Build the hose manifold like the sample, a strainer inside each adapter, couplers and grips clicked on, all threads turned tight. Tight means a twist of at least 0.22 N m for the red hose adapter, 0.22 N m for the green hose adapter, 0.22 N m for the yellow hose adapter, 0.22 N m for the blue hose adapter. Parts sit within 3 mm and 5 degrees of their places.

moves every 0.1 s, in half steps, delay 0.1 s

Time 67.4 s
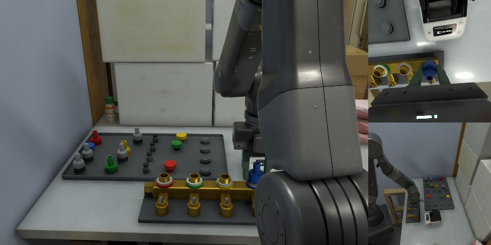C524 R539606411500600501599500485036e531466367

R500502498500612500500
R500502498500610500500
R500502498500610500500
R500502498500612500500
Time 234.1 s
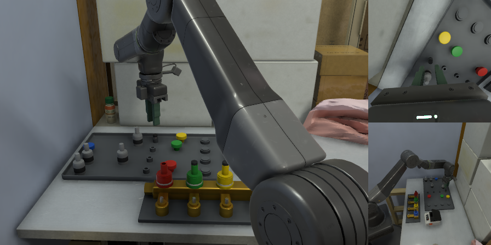C524 R474604489500600500557500418026e497506408

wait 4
R504516497
R506536497
R506544497
R504540497
R502530498
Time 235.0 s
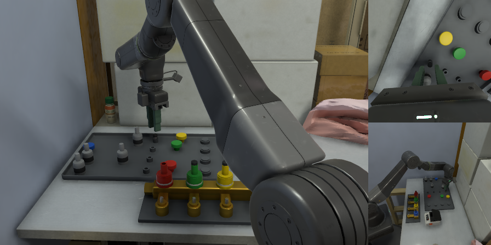C524 R474610489500600500557500418026e497509409

R500520500
hold
R502502498
hold
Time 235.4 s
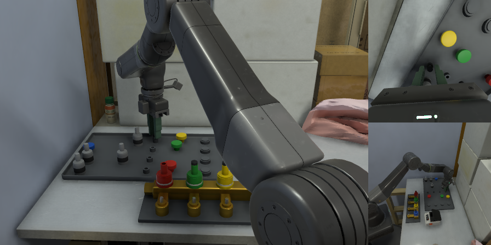C524 R474615489500600500557500418026e496511411

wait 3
R500498498500500500496
hold
hold
R502498500
R502498500500500500496
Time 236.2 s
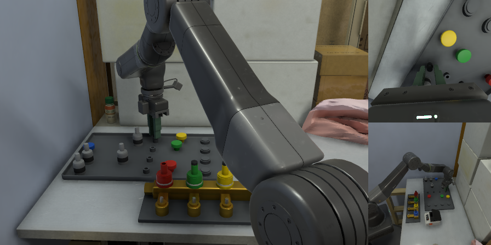C524 R474615489500600500557500418022e496511411

hold
R502498498500500500496
hold
R500498498500500500496
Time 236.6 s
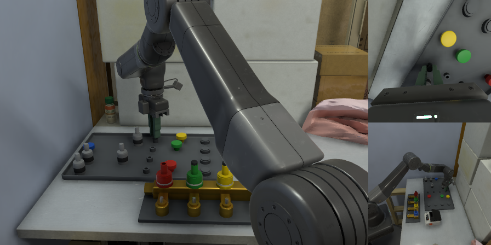C524 R475615489500600500557500418014e496511411

hold
R502494500500500500496
R502482500
R502468498
